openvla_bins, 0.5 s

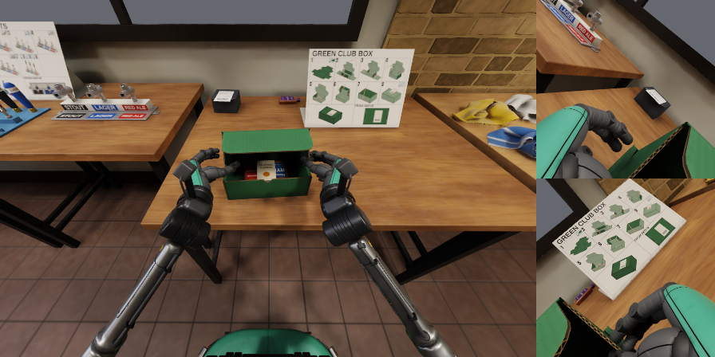R 109 -53 484, -57 -41 71, 81 -43 40, 3, tips 17 38 125, 24 56 126, 7 55 126, -10 43 56, -22 42 51. L -116 -52 479, 56 -42 72, 82 43 -39, 58, tips 15 -10 125, 23 -83 125, 6 -83 125, -10 -40 66, -21 -39 59. Base. Head 0 34. Camera 434, 0 -68 -73

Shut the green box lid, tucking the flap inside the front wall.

128 128 128 128 128 128 0 127 127 128 128 128 128 128 128 128 128 128 128 128 128 128 103 132 112 69 117 200 155 128 128 128 128 128 128 128 128 128 128 128 128 128 128 128 128 128 128 128 128
